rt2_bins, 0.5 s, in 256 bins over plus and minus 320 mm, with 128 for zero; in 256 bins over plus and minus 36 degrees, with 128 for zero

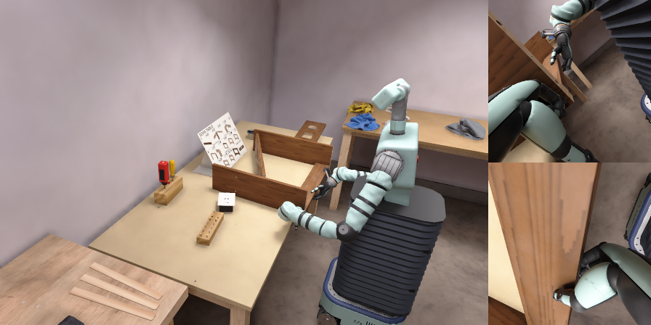R 398 -33 734, 64 77 -2, -1 -1 -100, 12, tips 13 27 104, 18 52 105, 3 52 105. L 401 198 707, -13 -28 -95, -5 96 -27, 36, tips 13 14 102, 18 -35 53, 5 -34 53. Base. Camera 108 1608 1787, 35 -81 -47, -91 -42 4

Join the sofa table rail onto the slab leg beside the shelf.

0 128 130 128 128 128 128 255 128 128 128 128 128 128 128 128 128 128 125 128 128 128 128 139 128 128 128 128 128 129 128 127 129 128 128 128
